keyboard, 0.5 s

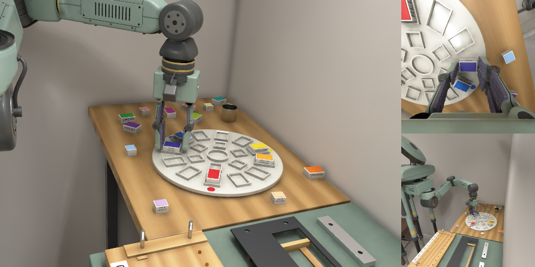R -25 399 802, -1 100 -2, -99 -1 13, 40. Camera 438, 4 43 90, 100 -8 0

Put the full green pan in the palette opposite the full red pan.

> a19 r27 w26 q5 z8
